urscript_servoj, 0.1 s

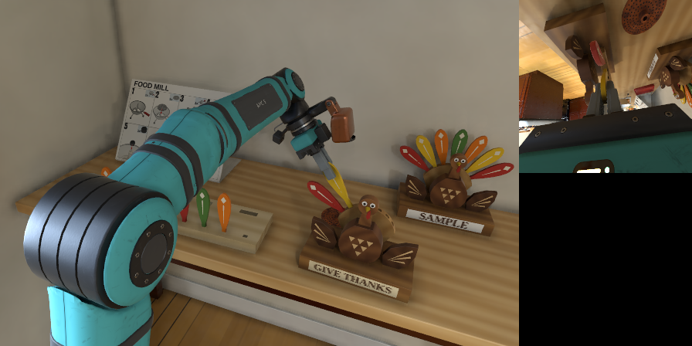R joints -5 8 85 -38 89 93, 744 -78 208, 4 -61 -79, 100 6 0, 7. Camera -8 -260 606, 79 39 -48, 46 -89 4
servoj([-0.0876, 0.1320, 1.4776, -0.6629, 1.5484, 1.6180])
rq_move(238)

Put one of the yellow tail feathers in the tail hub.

servoj([-0.0756, 0.1339, 1.4945, -0.6633, 1.5324, 1.6264])
rq_move(255)
